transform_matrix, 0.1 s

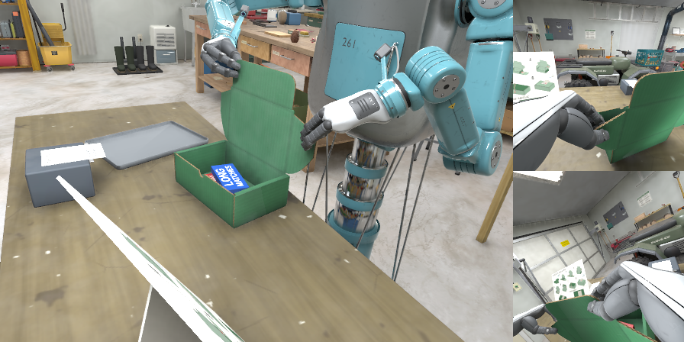R 452 -80 244, 0 96 -28, 100 2 5, 0, tips 15 38 124, 21 51 126, 4 52 125. L 449 144 162, 4 -67 -74, -100 -3 -2, 0, tips 15 -39 124, 21 -52 125, 4 -53 125. Base. Camera 916 543 404, -58 -67 -46, -78 63 6
right matrix: -0.049 0.999 -0.003 0.452 0.277 0.016 0.961 -0.080 0.960 0.046 -0.278 0.244; gripper: 0.000; thumb: 0.015 0.038 0.124; index: 0.021 0.051 0.126; middle: 0.004 0.052 0.125
left matrix: 0.010 -0.999 0.037 0.449 -0.744 -0.032 -0.667 0.144 0.668 -0.021 -0.744 0.162; gripper: 0.000; thumb: 0.015 -0.039 0.124; index: 0.021 -0.052 0.125; middle: 0.004 -0.053 0.125
base: 0.000 0.000 0.000

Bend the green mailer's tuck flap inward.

right matrix: -0.010 1.000 -0.014 0.454 0.274 0.016 0.962 -0.080 0.962 0.006 -0.274 0.244; thumb: 0.018 0.060 0.115; index: 0.019 0.035 0.119; middle: 0.005 0.045 0.122
left matrix: 0.007 -0.999 0.034 0.450 -0.744 -0.028 -0.668 0.145 0.668 -0.021 -0.744 0.162; thumb: 0.017 -0.060 0.115; index: 0.020 -0.039 0.119; middle: 0.005 -0.045 0.121
